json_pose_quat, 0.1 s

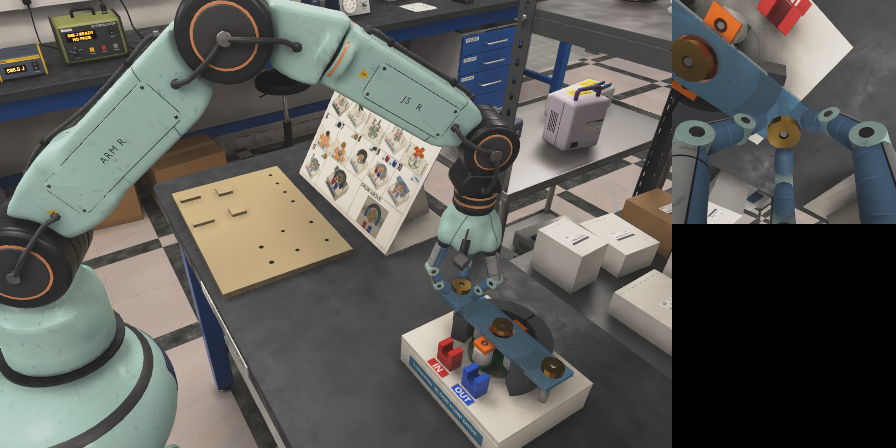R 456 -357 140, 0 0 -100, 10 99 0, 35, tips 0 -25 147, 22 13 147, -22 13 146. Base. Camera -112 -650 691, 58 58 -58, 70 -72 -3
{"arm": {"position": [0.456, -0.357, 0.140], "rotation": [0.001, 0.052, 0.999, 0.000], "gripper": 0.035, "thumb": [0.000, -0.025, 0.147], "index": [0.022, 0.013, 0.147], "middle": [-0.022, 0.013, 0.146]}, "base": [0.000, 0.000, 0.000]}

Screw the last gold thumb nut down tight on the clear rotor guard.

{"arm": {"rotation": [0.001, -0.191, 0.982, 0.000], "gripper": 0.025, "thumb": [0.000, -0.020, 0.147], "index": [0.017, 0.010, 0.147], "middle": [-0.018, 0.011, 0.146]}}
